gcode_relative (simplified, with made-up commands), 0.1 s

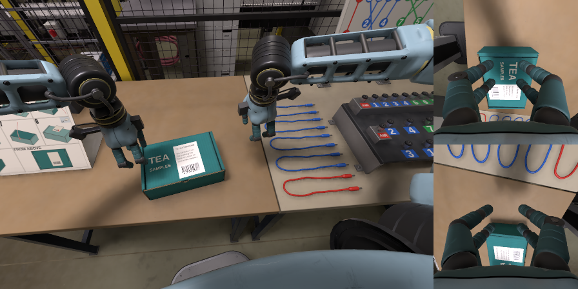R 426 -221 169, 17 -12 -98, -98 0 -17, 40, tips 19 -28 131, 19 28 131, -19 28 131, -19 -27 131. L 436 107 156, 1 -1 -100, 100 0 1, 39, tips 18 28 131, 19 -27 131, -19 -27 131, -19 27 131. Base. Camera 124 -21 566, 56 -16 -81, -28 -96 0

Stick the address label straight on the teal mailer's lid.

T1 G91 G1 X0.0 Y0.0 Z0.0 A0.0 B0.0 C0.0 S39.9
T2 G91 G1 X-5.0 Y21.5 Z1.9 A0.2 B-1.6 C-0.1 S39.6
